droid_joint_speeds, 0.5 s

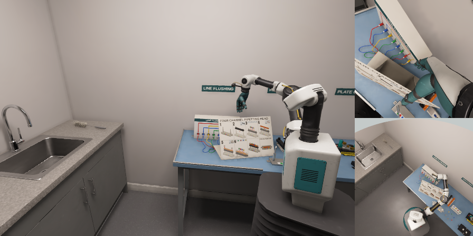R joints -1 123 61 -62 93 -151, 379 -539 328, -30 39 -87, 52 -70 -49, 96, tips 15 -12 123, 21 106 124, 4 106 125, -13 107 121, -28 105 102. Torso joints 275. Base. Camera 188 870 746, 44 -83 -34, -88 -47 0

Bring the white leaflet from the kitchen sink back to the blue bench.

done
